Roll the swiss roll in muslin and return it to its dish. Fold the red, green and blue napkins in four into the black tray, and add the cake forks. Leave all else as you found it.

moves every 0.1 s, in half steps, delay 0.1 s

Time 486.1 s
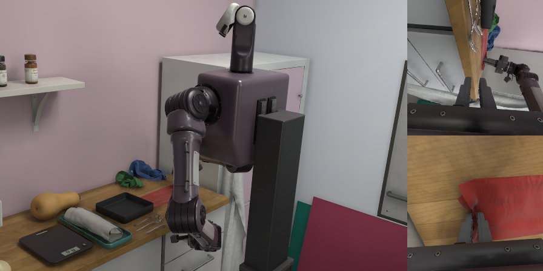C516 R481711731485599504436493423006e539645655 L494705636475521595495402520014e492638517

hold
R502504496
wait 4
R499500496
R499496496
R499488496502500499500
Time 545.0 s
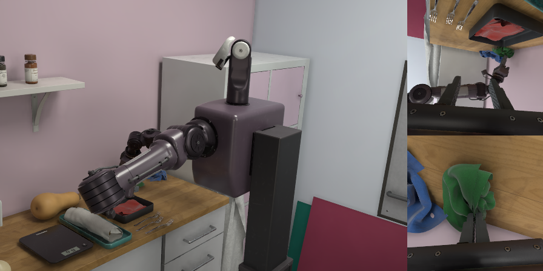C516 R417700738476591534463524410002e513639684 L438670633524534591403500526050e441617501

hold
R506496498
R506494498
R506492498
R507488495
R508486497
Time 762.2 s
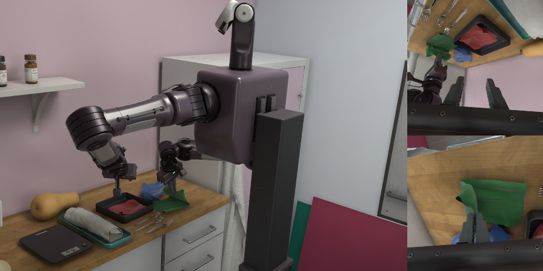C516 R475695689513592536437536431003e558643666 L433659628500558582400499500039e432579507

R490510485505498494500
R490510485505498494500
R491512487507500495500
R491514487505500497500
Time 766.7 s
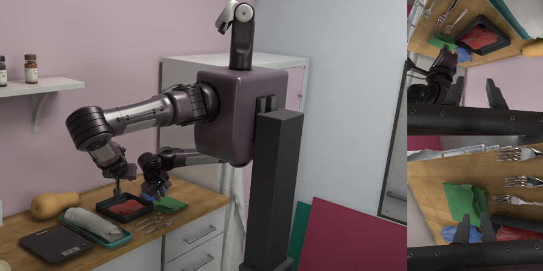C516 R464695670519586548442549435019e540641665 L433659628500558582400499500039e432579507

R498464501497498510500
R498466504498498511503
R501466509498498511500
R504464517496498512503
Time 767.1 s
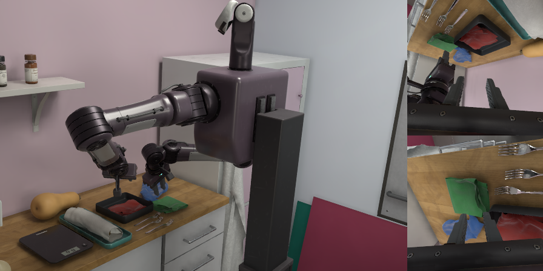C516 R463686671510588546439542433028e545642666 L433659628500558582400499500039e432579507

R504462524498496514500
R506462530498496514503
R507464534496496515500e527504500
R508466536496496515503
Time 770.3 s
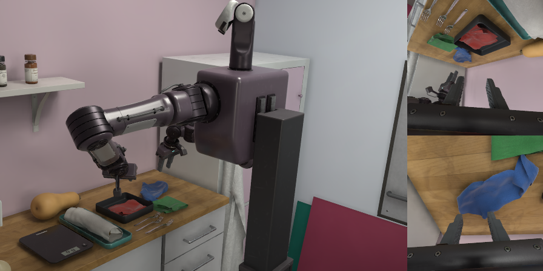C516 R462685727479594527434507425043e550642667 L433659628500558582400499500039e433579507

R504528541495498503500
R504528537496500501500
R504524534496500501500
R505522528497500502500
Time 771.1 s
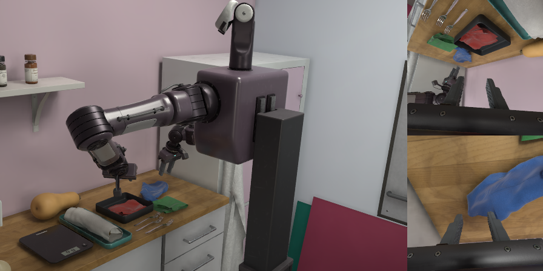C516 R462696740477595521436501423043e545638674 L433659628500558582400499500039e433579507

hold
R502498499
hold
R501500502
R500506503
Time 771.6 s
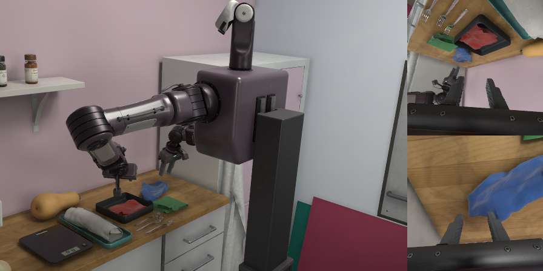C516 R462696741477595521436501423043e545638675 L433659628500558582400499500039e433579507

R498514504
R495524506
R493532507
R491538509
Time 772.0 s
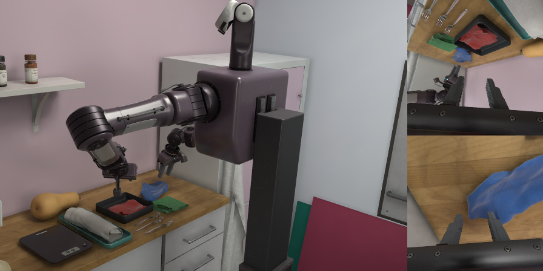C516 R461700742477595521436501423043e544637676 L433659628500558582400499500039e433579507

R491538511
R493532507
R498522504
R500514500
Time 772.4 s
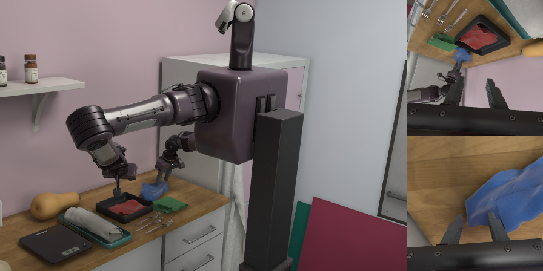C516 R459708744477595521436501423043e541634679 L433659628500558582400499500039e433579507

R502508499
R503504498
R502504499
hold
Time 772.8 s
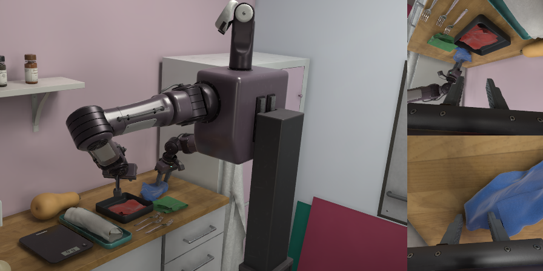C516 R458710744477595521436501423043e540634680 L433659628500558582400499500039e433579507

hold
R504500499
R504500499500500500496
hold
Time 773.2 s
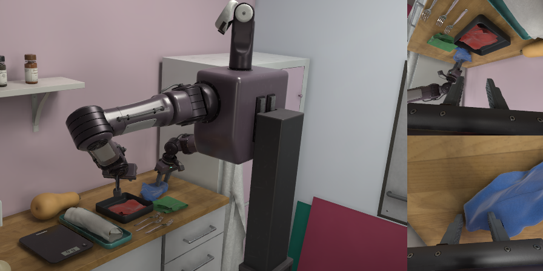C516 R458711744477595521436501423043e539634680 L433659628500558582400499500039e433579507

R503498498500500500493
hold
R502498499500500500493
hold
hold
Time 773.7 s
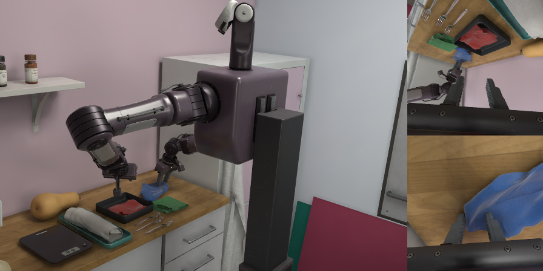C516 R458711744477595521436501423035e539634680 L433659628500558582400499500039e433579507

R502498499498500501494
hold
hold
hold
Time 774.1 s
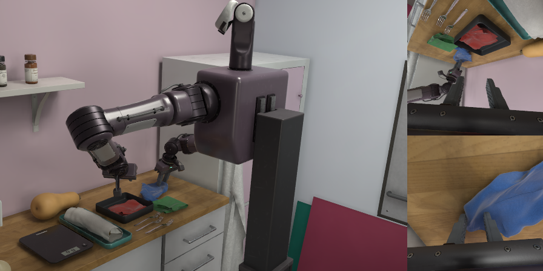C516 R458711744477595520436500423029e539634680 L433659628500558582400499500039e433579507

R503498498500500500497
hold
hold
R502498499
R502498499501500502495
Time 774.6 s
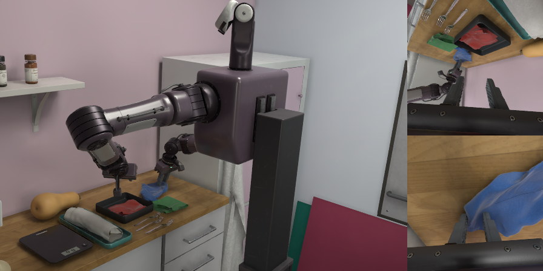C516 R458711744477595520436500423026e539634680 L433659628500558582400499500039e433579507

hold
R503500498
hold
hold
R502498499500500500496
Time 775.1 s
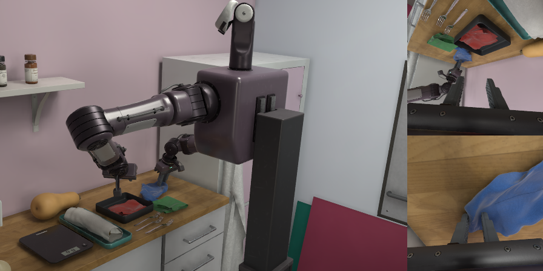C516 R458711744476595521436500423021e540634679 L433659628500558582400499500039e433579507

hold
hold
hold
R502498499500500500495
hold
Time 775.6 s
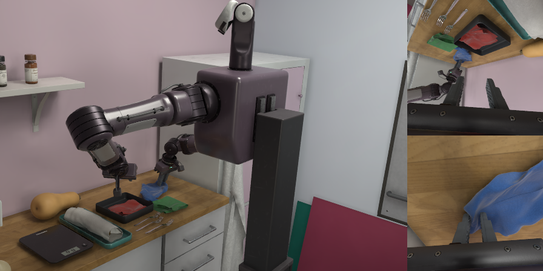C516 R458711744476595521436500423017e539634679 L433659628500558582400499500039e433579507

hold
R503498498
R503498498500500500496
hold
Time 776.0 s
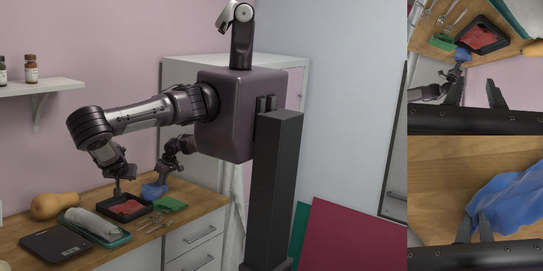C516 R458711743476595521436501423007e539634679 L433659628500558582400499500039e433579507

R500500497500500500497
hold
hold
hold
R503500498500500500497
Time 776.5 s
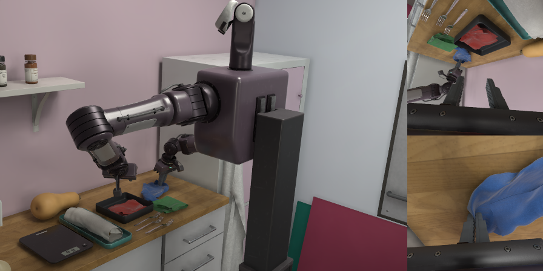C516 R457711743476595521436501424002e539634679 L433659628500558582400499500039e433579507

hold
R502500499
R502500499500500500504
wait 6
R502496499
hold
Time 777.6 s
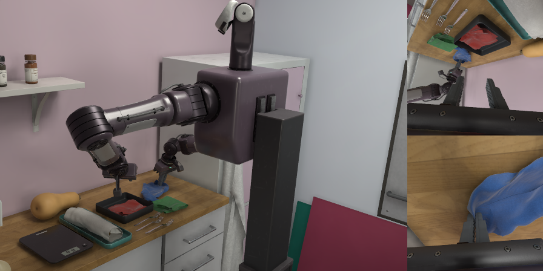C516 R457711743477595521436501424002e539634679 L433659628500558582400499500039e433579507

R503494500
R503492500
hold
hold
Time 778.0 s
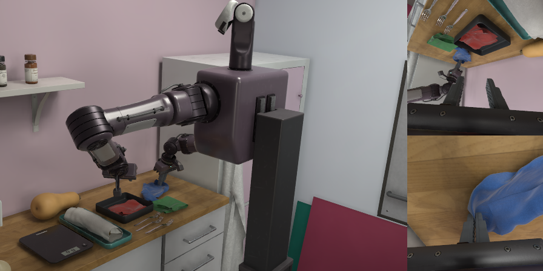C516 R457710743477595521436501424002e539634679 L433659628500558582400499500039e433579507

R502496499
hold
R503494498
R505488497
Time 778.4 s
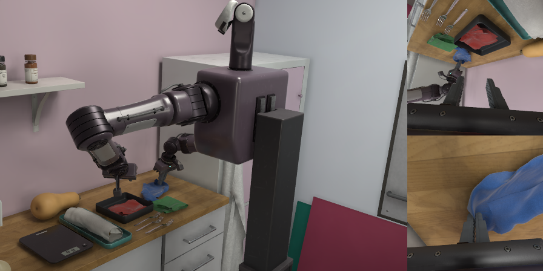C516 R457710743477595521436501424002e539634679 L433659628500558582400499500039e433579507

R505480497
R505474497
R505468494501500502500
R507464493
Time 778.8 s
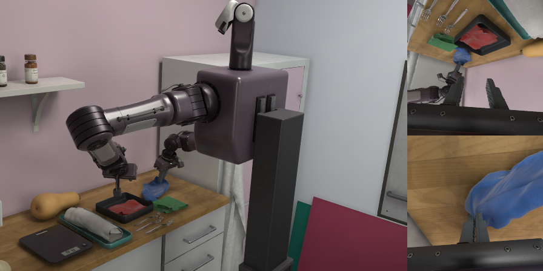C516 R458705742476595521436501424002e541635678 L433659628500558582400499500039e433579507

R509460491501500502500
R508460490
R506458491
R506458491501500502500
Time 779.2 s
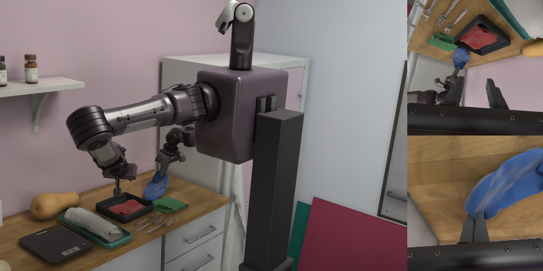C516 R459697740475594522436501424002e544637675 L433659628500558582400499500039e433579507

R506462491e503502498
R507464493
R507466495
R503474493500500503500
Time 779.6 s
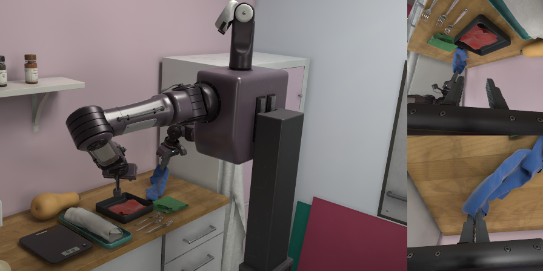C516 R460688739475594523436501424002e545639674 L433659628500558582400499500039e433579507

R504480495
R505488497
hold
R503498500
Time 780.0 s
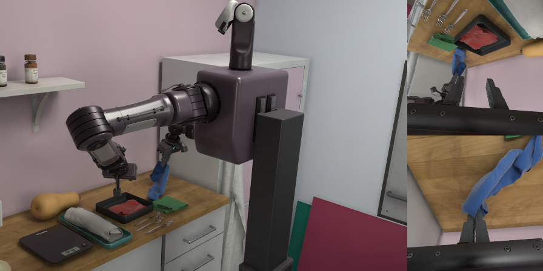C516 R460685738474594523435500424002e544639672 L433659628500558582400499500039e433579507

hold
R502498499
hold
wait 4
R504496499503498500500 L503500500
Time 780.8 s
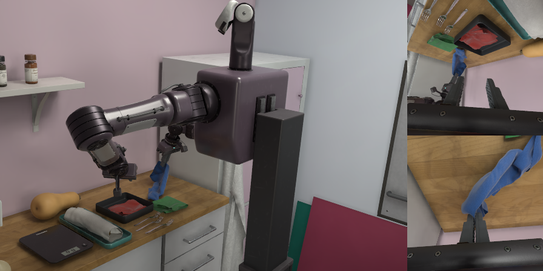C516 R460685738474594522435500424002e544639672 L433659628500558582400499500039e433579507

R503494498503496500500 L504500502
R504490495506492501500 L505502504500502500500
R504486492508490501500 L505502507
R505484489510486500500 L504504509502504499500
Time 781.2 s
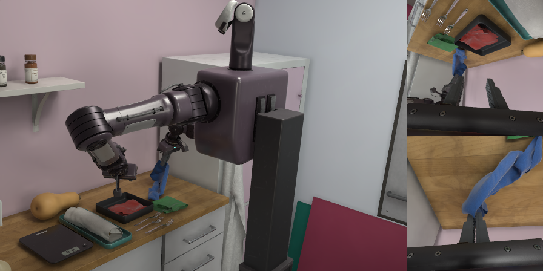C516 R460683737472593525439503421002e545640671 L433659629500558582400500501039e432579507

R505482489510482500500 L505506511
R504478488513480501500 L506506513501504502500
R504476485516480501500 L508506514501506502500
R506476484516478501500 L507508517
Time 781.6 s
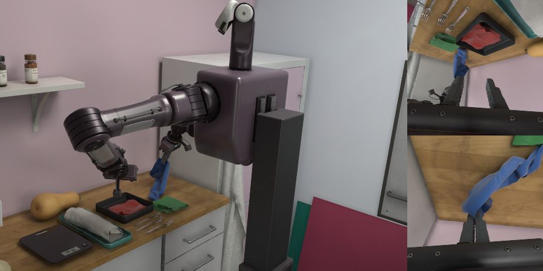C516 R461679734468590529450510414002e550641671 L434661632503557582400500504039e430580510

R507476483516476501500 L507510517500504500500
R506474484516476501500 L508510519500506500500e482508527
R506476484517476500500 L509510520500508500500e482508530
R504476485517478500500 L509510520502508499500e482506530
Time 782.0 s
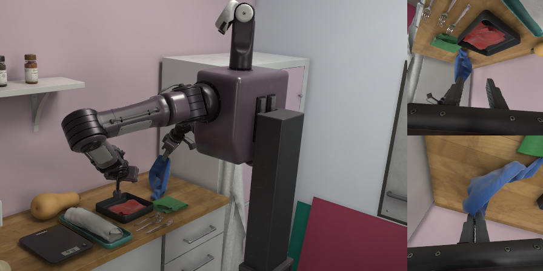C516 R461674731462586534466521408002e557641671 L435663636507557582400500508039e427582514

R505478482514478500500 L509512520503506500500e484508526
R503478483513478498500 L509512520501506502500e486514529
R505482482513480498500 L509514520500506500500
R504482485513482498500 L509512523502508499500
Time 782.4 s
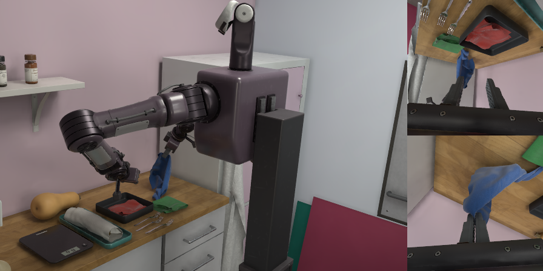C516 R462669727457582537482532407002e563641673 L436666641511556582401499513039e424584520

R504482485513482498500 L509512523502508499500
R503484483514482495500 L509512523500508500500
R505486482514480495500 L511514522500508500500
R503484480515480494500 L509514523501506502500
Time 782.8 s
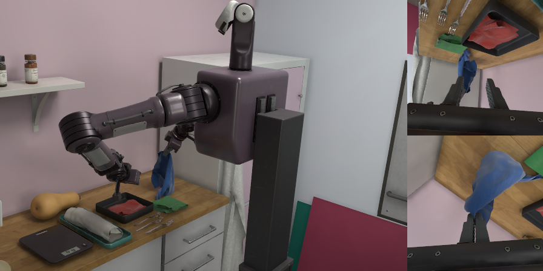C516 R462666723454579539496542410002e568639676 L438669646516555582402500520039e422587526

R503484480515480494500 L511512522501506502500
R502482479517480496500 L509512520502508499500
R502484479517480496500 L508512519502508499500
R503484480517480493500 L508512519500506500500
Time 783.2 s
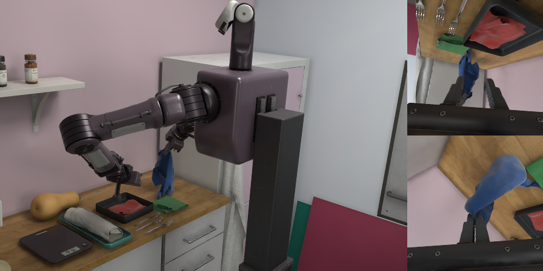C516 R462662719451576542511553416002e573636680 L439673651521554581403500525039e420590532

R503484480517480493500 L509510520500506500500
R502486479515482494500 L505510518501506502500
R501486480515482494500 L507510517501506502500
R502486482515484494500 L508508514502504499500
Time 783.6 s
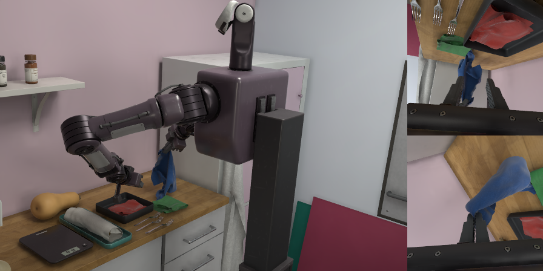C516 R462659715448574543526562426002e577632685 L440676655525554581405499530039e419592537

R503486483513486494500 L505506514502504499500
R501490484511486495500 L505506511
R500490486511486495500 L504506509500504500500
R502492489509490496500 L506504508
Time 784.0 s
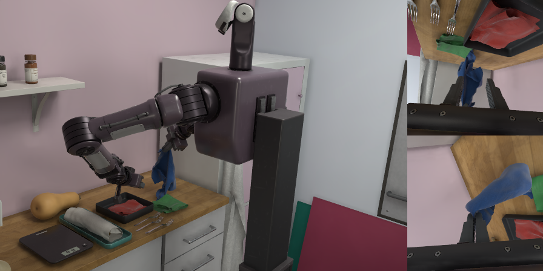C516 R462657711447572545537567436002e579629689 L441677658527553580405500532039e418594541

R503492490508492497500 L505502507501502502500
R503494490506494498500 L502502503
L503502500500502500500
L503500500
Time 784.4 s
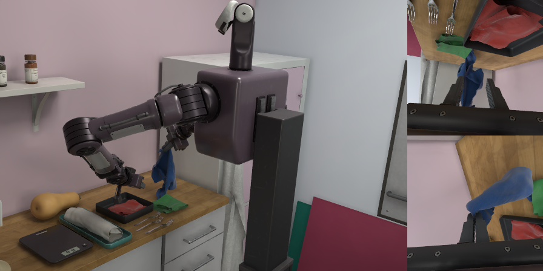C516 R463656710446571546542570442002e580626691 L442678660529553580406499534039e418595543

hold
hold
hold
hold
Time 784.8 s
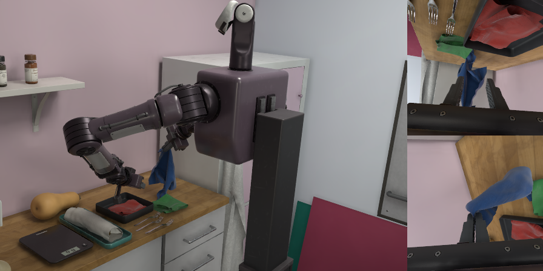C516 R462656710446571546542570442002e580626691 L442678660529553580406500535039e418595544

hold
hold
hold
hold
